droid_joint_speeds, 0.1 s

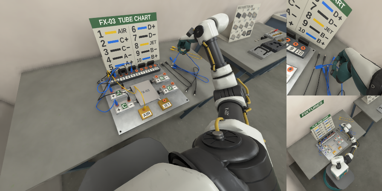R joints 39 63 97 59 -86 10, 529 -531 136, 0 0 -100, 100 -8 0, 0, tips 18 40 106, 20 49 107, 7 44 63, -10 43 56, -22 42 51. Torso joints 208. Base. Head -27 48. Camera 142 -41 487, 46 -30 -84, -45 -89 7

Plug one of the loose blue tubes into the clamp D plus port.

[0.08, -0.08, -0.08, -0.17, -0.06, 0.08, 1.00, 0.000, 0.000, 0.000, 0.000, 0.000, 0.000, 0.000, 0.000, 0.000, 0.000, 0.000, 0.000, 0.000, 0.000, 0.000, 0.000, 0.000, 0.000, 0.00, 0.00, 0.00]
